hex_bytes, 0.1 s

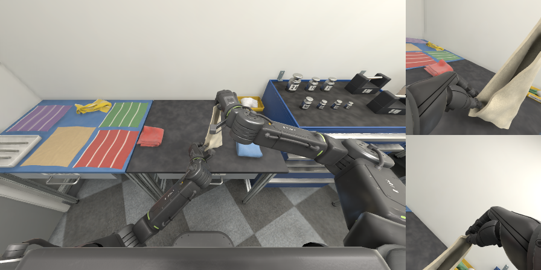R 57 321 420, -14 74 65, -16 -67 73, 0, tips 12 33 105, 19 41 105, 7 44 107, -9 36 47, -19 35 43. L 5 518 368, 51 55 66, 78 3 -63, 0, tips 13 -32 106, 21 -42 106, 1 -41 106, -9 -36 47, -18 -35 43. Base. Head 0 50. Camera 1448, 0 77 64, 100 0 0

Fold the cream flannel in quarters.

7E88057DC800800800FFF8008008008008008008008008008008008008008008008157D17C47FB7CF868FFF800800800800800800800800800800800800800800800800800800800800
